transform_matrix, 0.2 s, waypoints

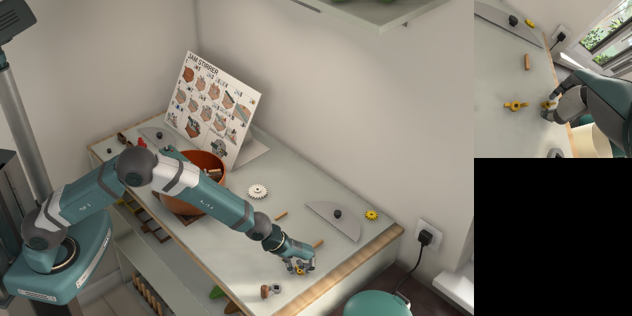R 711 193 30, 3 1 -100, 96 26 3, 16, tips 15 25 124, 15 69 126, 7 44 74. Base. Camera 836 -791 1270, -22 74 -64, 96 26 -4
matrix: -0.264 0.964 0.033 0.711 0.964 0.264 0.008 0.193 -0.002 0.034 -0.999 0.030; gripper: 0.016; thumb: 0.015 0.025 0.124; index: 0.015 0.069 0.126; middle: 0.007 0.044 0.074
base: 0.000 0.000 0.000

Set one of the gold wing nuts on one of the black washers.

matrix: -0.263 0.964 0.033 0.712 0.965 0.263 0.012 0.194 0.003 0.035 -0.999 0.026; gripper: 0.008; thumb: 0.015 0.031 0.124; index: 0.015 0.063 0.126; middle: 0.007 0.044 0.073
base: 0.000 0.000 0.001
